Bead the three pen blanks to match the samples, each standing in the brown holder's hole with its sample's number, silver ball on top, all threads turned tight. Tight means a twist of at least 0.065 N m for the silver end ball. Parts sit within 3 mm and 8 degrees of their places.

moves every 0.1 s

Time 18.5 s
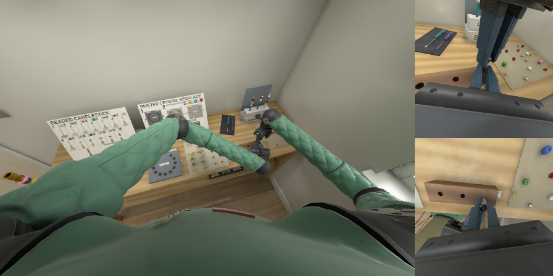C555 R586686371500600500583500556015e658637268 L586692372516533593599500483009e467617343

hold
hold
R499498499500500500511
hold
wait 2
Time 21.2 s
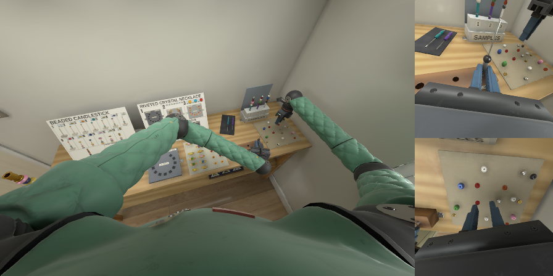C555 R631689412499600499583501556026e660624287 L586691372516533593599500483009e466616343

R534523530
R525520523
R516517514
R507512506
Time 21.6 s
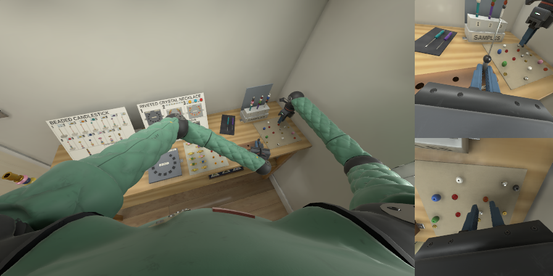C555 R641697420499600499583501556026e655625294 L586691371516533593599500483009e466616342

R502505501
hold
hold
hold
hold
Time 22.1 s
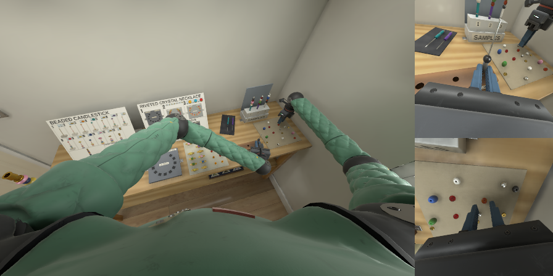C555 R641698420500600500583500556026e654626295 L586691371516533593599500483009e466616342

R499506500
R500513500
R500517499
R500516498
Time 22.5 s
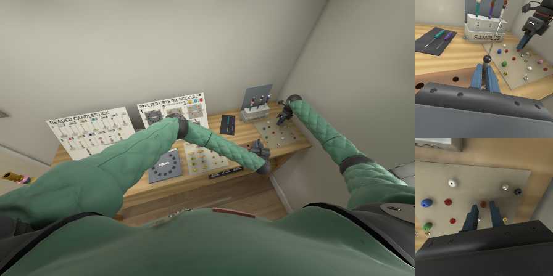C555 R642703421500600500583500556026e653627295 L586691371516533593599500483009e466616342

R498512498
R499508499
hold
R499499499
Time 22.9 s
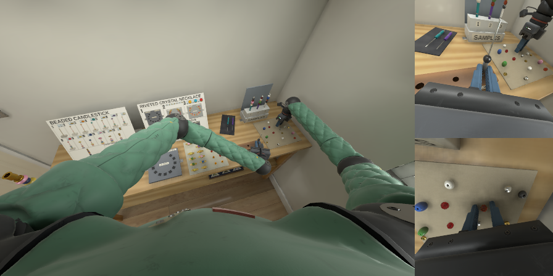C555 R641708420500600500583500556026e651628296 L586691371516533593599500483009e466616342

hold
R499498499500500500485
hold
hold
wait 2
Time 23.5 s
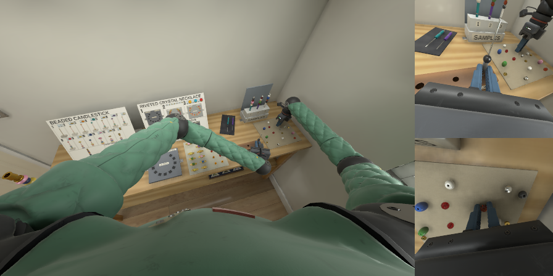C555 R641708421500600500583500556015e651628296 L586691371516533593599500483009e466616342

hold
R499486498
R497474496
R490465490
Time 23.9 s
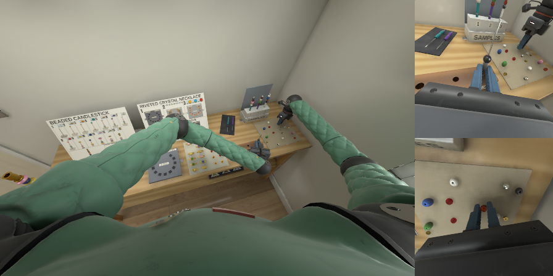C555 R641701420500600500583500556015e653627295 L586691371516533593599500483009e466616342

R480465482
R471467474
R464469469
R461473466
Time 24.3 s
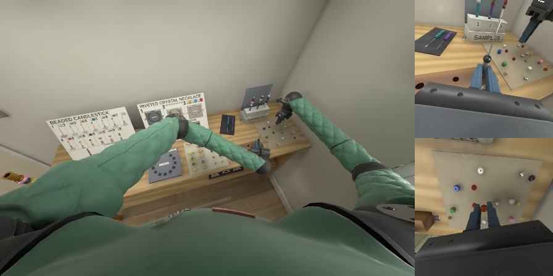C555 R629689409500600500583500556015e659625287 L586691371516533593599500483009e466616343

R459473465
R460473465
R459472465
R459472465
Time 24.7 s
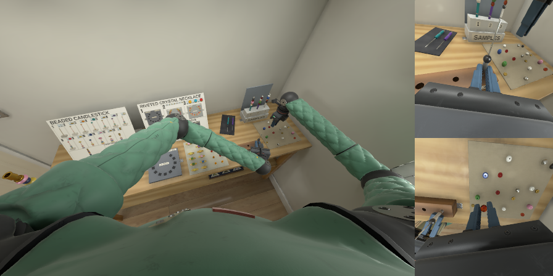C555 R613678395500600500583500556015e663625280 L586691372516533593599500483009e466616343

R458472464
R460473465
R459473465
R460477466
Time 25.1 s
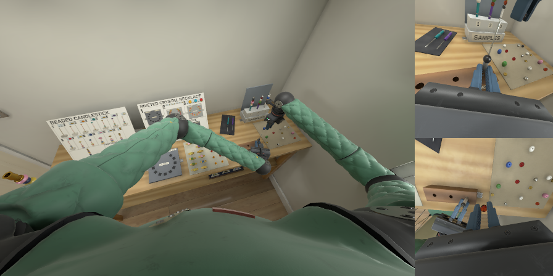C555 R599669383500600500583500556015e665625276 L586691372516533593599500483009e467617343

R462483467
R470491474
R479496482
R488498491
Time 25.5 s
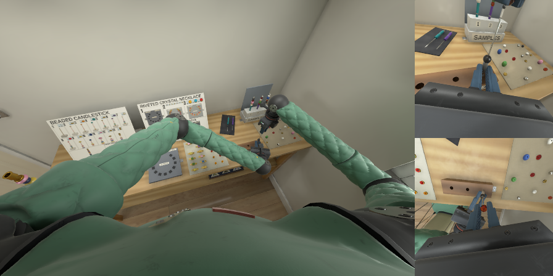C555 R586665372500600500583500556015e664627275 L586691372516533593599500483009e467617343

hold
R499498499
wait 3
R500500499
R500502498
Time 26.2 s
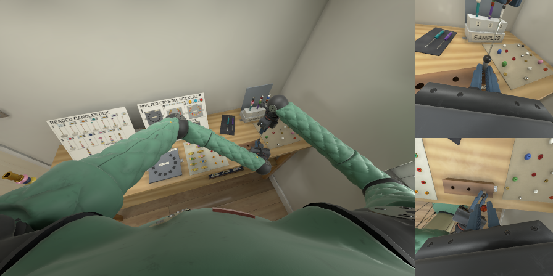C555 R586665372500600500583500556015e664628275 L586691372516533593599500483009e467617343

R500503496
R500504497
R500504498
R499505499
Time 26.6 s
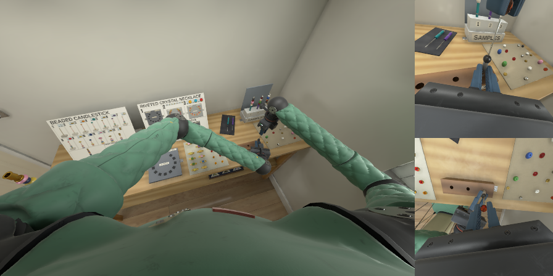C555 R586667371500600500583500556015e664628274 L586691372516533593599500483009e467617343

R499505498
R499505498
hold
hold
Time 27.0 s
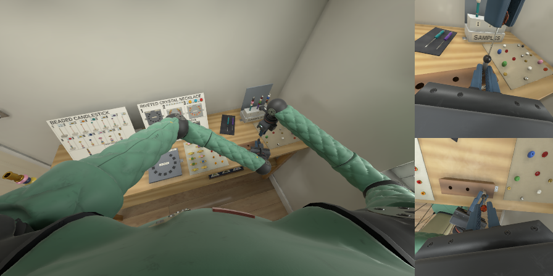C555 R586669371500600500583500556015e664628273 L586691372516533593599500483009e467617343

hold
R499508500
R499519500
R499526499
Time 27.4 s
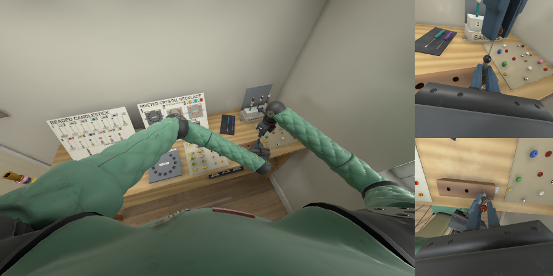C555 R586674371500600500583500556015e663629273 L586691372516533593599500483009e467616343

R499525499
R499519499
R499513499
hold
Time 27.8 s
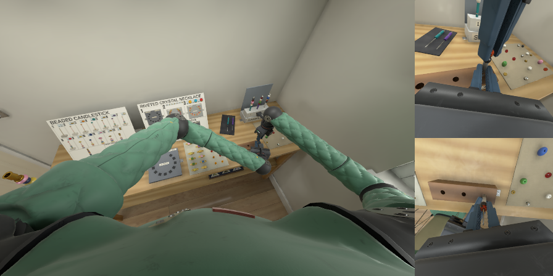C555 R586682371500600500583500556015e662632271 L586691372516533593599500483009e467617343

hold
R499499499
hold
R499499499500500500511
hold
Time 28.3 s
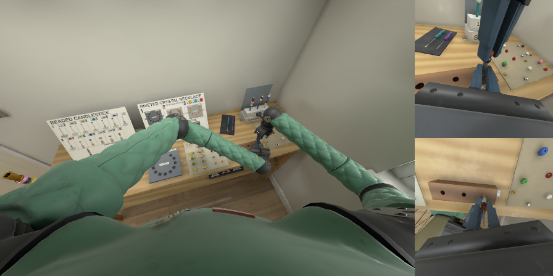C555 R586682371500600500583500556015e662632271 L586691372516533593599500483009e467617343

hold
hold
R499496499
R499486499
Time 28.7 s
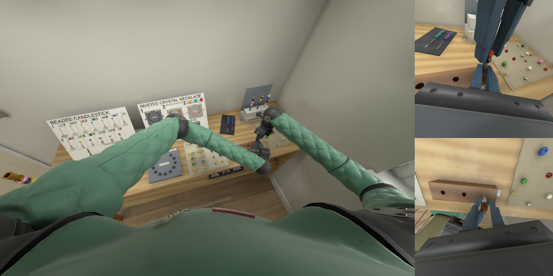C555 R586682371500600500583500556026e662632271 L586691372516533593599500483009e467616343

R499474499
R499463499
R501458499500500500497
R507462502
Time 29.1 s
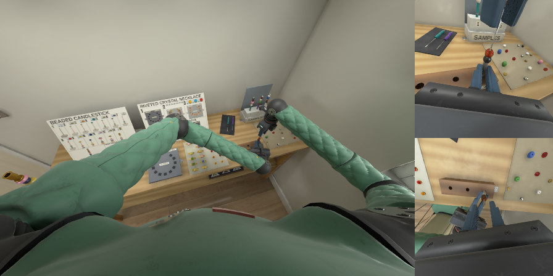C555 R587667371500600500583500556026e664628273 L586691372516533593599500483009e467617343

R515473505
R524489509
R528507510
R526524509
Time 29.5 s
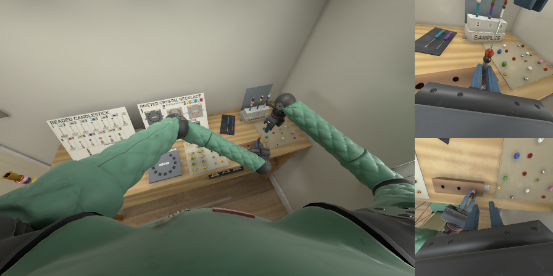C555 R597666375499600500583501556023e668623273 L586691372516533593599500483009e467617343

R522537508
R519545507
R518549507
R518548506501500499500
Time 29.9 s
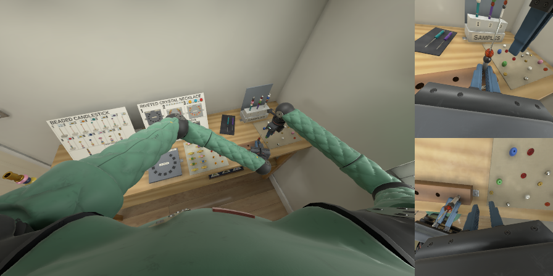C555 R604682378499600499583501556023e667625270 L586691372516533593599500483009e466616343

R516545505
R512533504
R507524502
R503510500
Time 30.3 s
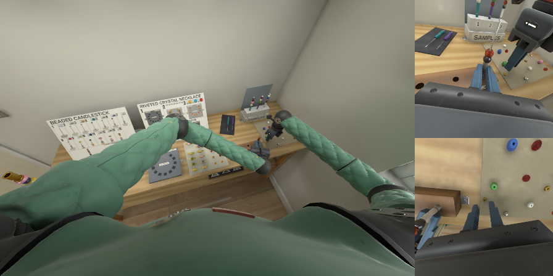C555 R609698380500600500583500556023e665628268 L586691372516533593599500483009e466616343

hold
hold
hold
hold
R500506500
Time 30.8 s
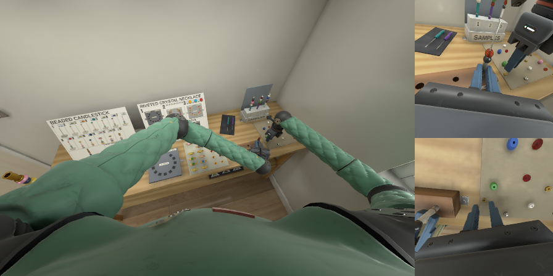C555 R610699380500600500583500556023e665628268 L586691372516533593599500483009e466616343

R500513500
R500517499
R499515499
R499512499
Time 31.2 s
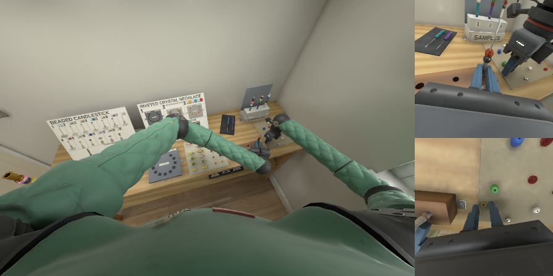C555 R610705381500600500583500556023e664631268 L586691372516533593599500483009e466616343

R499507499
R500503499
hold
hold
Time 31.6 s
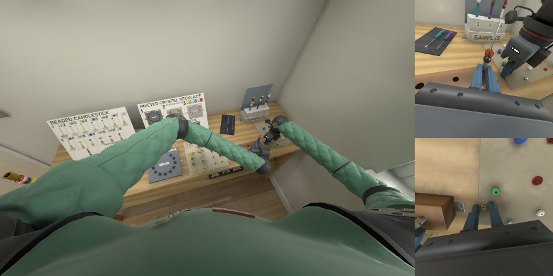C555 R610708380500600500583500556023e663632267 L586691372516533593599500483009e467616343

R499498500500500500486
hold
R499498499
hold
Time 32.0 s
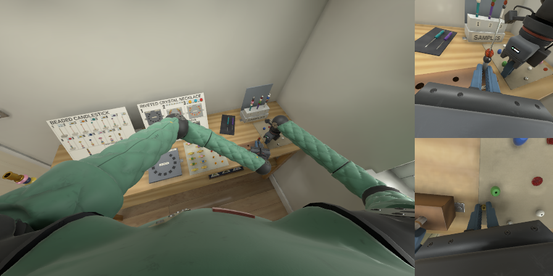C555 R610708381500600500583500556012e663632268 L586691372516533593599500483009e467616343

hold
hold
R499487499500500500497
R498473499500500500505
R493459497
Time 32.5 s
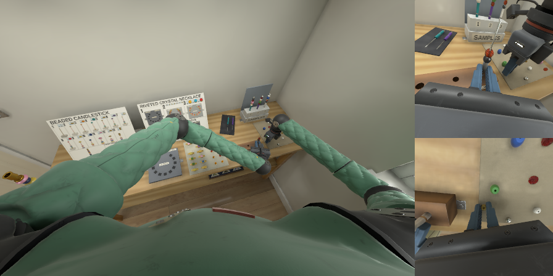C555 R610703380500600500583500556012e664630268 L586691372516533593599500483009e466616343

R487451494
R481448492
R477448491
R475450490
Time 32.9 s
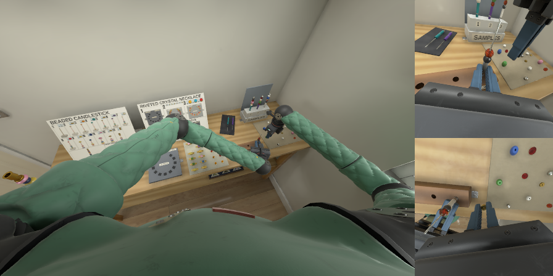C555 R603683378500600500583500556012e667625269 L586691372516533593599500483009e466617343

R474449490
R471459489
R468469488
R471482489
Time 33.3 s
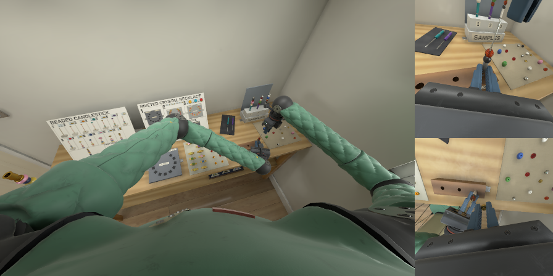C555 R592666374500600500583500556012e666625273 L586691372516533593599500483009e467617343

R478491491
R488497495
hold
R499499499
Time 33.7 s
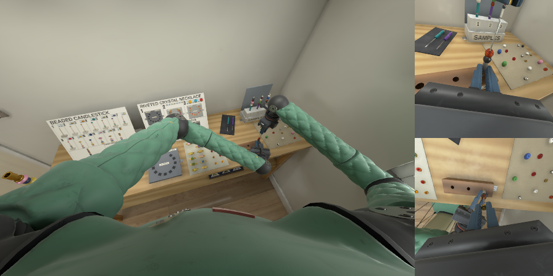C555 R586665372500600500583500556012e665626275 L586691372516533593599500483009e467617343

hold
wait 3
R499500498
R500502497
R500504497
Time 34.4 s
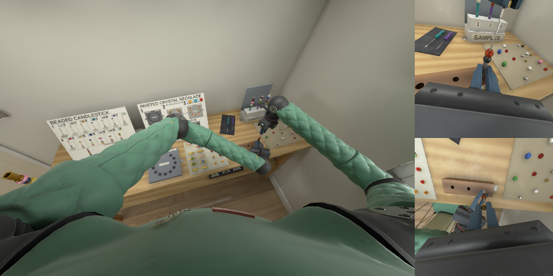C555 R586665371500600500583500556012e665627274 L586691372516533593599500483009e467617343

R500505498
R499505498
R499505498
R499504499
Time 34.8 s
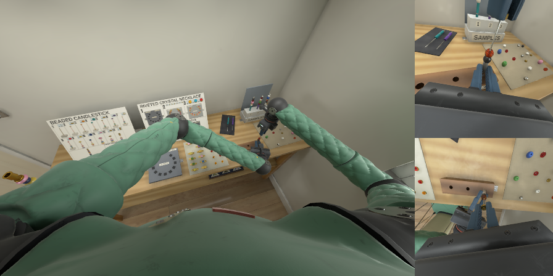C555 R586668371500600500583500556012e665627274 L586691372516533593599500483009e467617343

R499503499
hold
hold
hold
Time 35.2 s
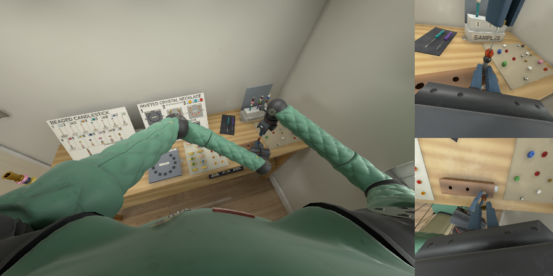C555 R586669371500600500583500556012e664627273 L586691372516533593599500483009e467617343

R499506499
R499514499
R499519499
R499517499e493509497
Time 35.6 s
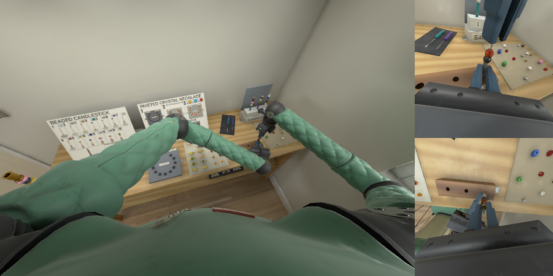C555 R586675371500600500583500556012e664629272 L586691372516533593599500483009e467617343

R499513499
R499508499
R499503499
hold
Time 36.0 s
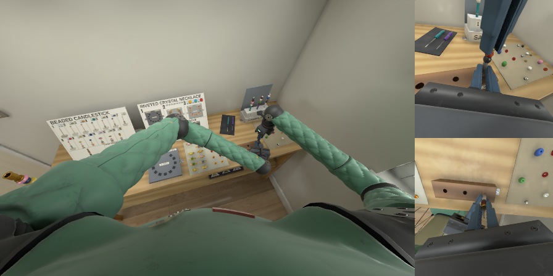C555 R586679371500600500583500556012e663631271 L586692372516533593599500483009e467617343

R499499499
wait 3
R499498499500500500511
hold
hold
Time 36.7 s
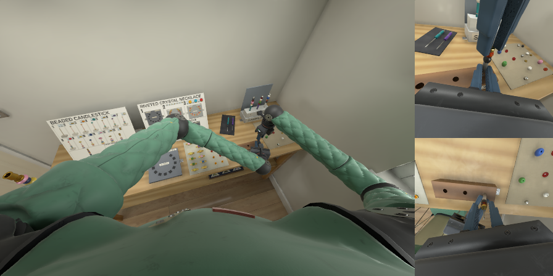C555 R586679371500600500583500556023e662631271 L586692372516533593599500483009e467617343

hold
R499492499
R499480499
R500470501500500500506
R502465503
